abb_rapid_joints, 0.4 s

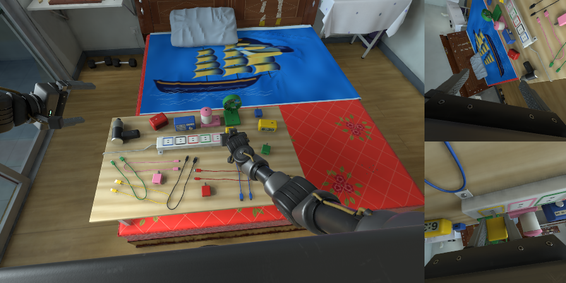R joints 26 0 -34 46 14 -27 26, 673 -142 816, 75 0 -66, 0 100 0, 37. L joints 70 71 -80 117 -33 -14 -16, 568 328 1175, 66 -43 -61, -34 55 -76, 110. Torso joints 931. Base. Head -5 57. Camera 114 -6 1614, 55 -5 -83, -9 -100 0
T_ROB_R: MoveAbsJ [26.2,-0.4,-34.5,45.7,14.1,-26.7,25.9], vmax, fine, tool0;
T_ROB_R: g_MoveTo 37.3;
T_ROB_L: MoveAbsJ [70.4,71.3,-79.6,116.8,-32.6,-14.3,-16.2], vmax, fine, tool0;
T_ROB_L: g_MoveTo 110.0;
Set_torso [930.6];
Set_base [0.0,0.0,0.0];
Set_head [-5.2,56.8];

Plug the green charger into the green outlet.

T_ROB_R: MoveAbsJ [27.5,-1.2,-34.1,41.3,12.9,-25.0,26.6], vmax, fine, tool0;
T_ROB_R: g_MoveTo 26.3;
T_ROB_L: MoveAbsJ [70.6,70.8,-79.6,116.0,-32.9,-14.0,-16.2], vmax, fine, tool0;
Set_torso [929.4];
Set_base [0.2,0.0,0.0];
